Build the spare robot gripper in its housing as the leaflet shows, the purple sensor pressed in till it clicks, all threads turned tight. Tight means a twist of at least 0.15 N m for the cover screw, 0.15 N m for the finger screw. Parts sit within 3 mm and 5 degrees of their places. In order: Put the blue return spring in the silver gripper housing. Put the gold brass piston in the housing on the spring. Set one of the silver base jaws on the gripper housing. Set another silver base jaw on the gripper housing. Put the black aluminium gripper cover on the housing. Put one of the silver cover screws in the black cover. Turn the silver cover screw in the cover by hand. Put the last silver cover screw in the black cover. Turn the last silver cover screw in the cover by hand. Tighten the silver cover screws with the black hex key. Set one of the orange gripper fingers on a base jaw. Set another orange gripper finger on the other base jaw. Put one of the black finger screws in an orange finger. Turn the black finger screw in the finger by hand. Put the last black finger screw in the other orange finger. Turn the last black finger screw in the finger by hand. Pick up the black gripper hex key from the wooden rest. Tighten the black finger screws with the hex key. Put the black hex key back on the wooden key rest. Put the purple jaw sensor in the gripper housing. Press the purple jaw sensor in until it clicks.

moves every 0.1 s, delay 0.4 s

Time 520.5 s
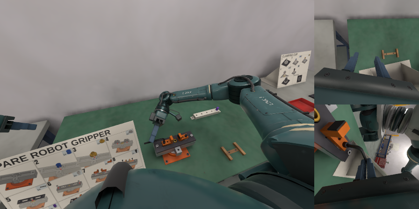C543 R498610305464543417510413451005e580555322 L382586306501587550600499499047e371539204 E483543

R499501505500508500500
R499501505500508500500
R499501504500508500500
R500500504500508500500
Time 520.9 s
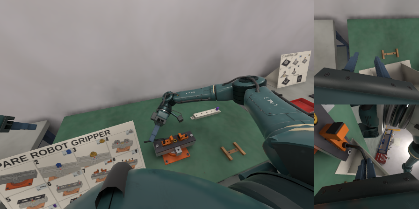C543 R499610306457543421506413450005e583555321 L382586306501587550600499499047e371539204 E483543

R500500504500508500500e509495497
R500500504500508500500e508497497
R500500504500508500500
R500499504500508500500
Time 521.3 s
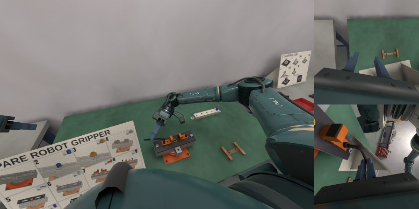C543 R498611308448543426500413450005e588555319 L382586306501587550600499499047e371539204 E483543

R500499505500508500500
R501500506500510500500
R501500507500513500500
R501500508500514500500
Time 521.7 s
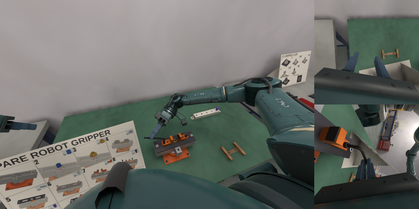C543 R498611310440543432494413450005e591554318 L382586306501587550600499499047e371539204 E483543

R502499508500513500500
R503499509500513499500
R503499508500513499500
R502499506500509500500
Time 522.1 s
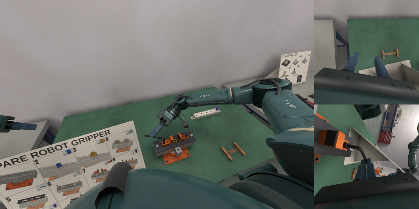C543 R498611312429542443486413452005e598554314 L382586306501587550600499499047e371539204 E483543

hold
hold
R502500505500506499500
R504500508500512499500
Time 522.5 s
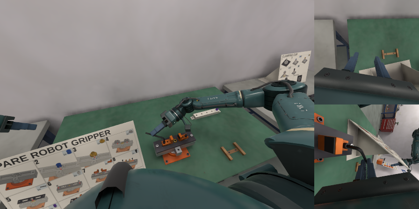C543 R499611314421542455479413454005e602553311 L382586306501587550600499499047e371539204 E483543

R505500509500515499500
R505500508500514499500
R504500506
R503500505499504499500
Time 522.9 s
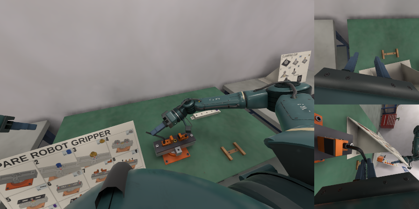C543 R500611315418542461476413456005e606553309 L382586306501587550600499500047e371539204 E483543

hold
hold
R501499501500497499500
R500499500500493499500
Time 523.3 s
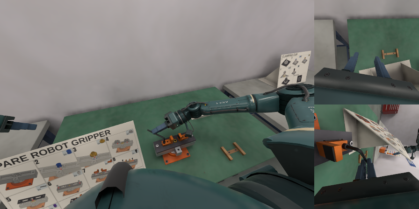C543 R500611317413542473470413460006e609553306 L382586306501587550600499499047e371539204 E483543

R499499498500491499500
R498498497500491500500
R499496497500494500500
R500494499
